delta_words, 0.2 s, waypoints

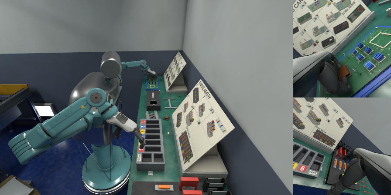R -84 460 426, 0 100 0, 92 0 -39, 96, tips 15 -12 123, 21 106 124, 4 106 125. L 46 685 1512, 0 100 0, -100 0 3, 18, tips 17 -23 107, 17 -68 108, 6 -45 63. Base. Camera 701, -1 52 86, 100 3 0

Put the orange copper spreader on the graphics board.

Rt500500500i500500500 L down 1 close 15t499499499i501505498m500500500 B500500500
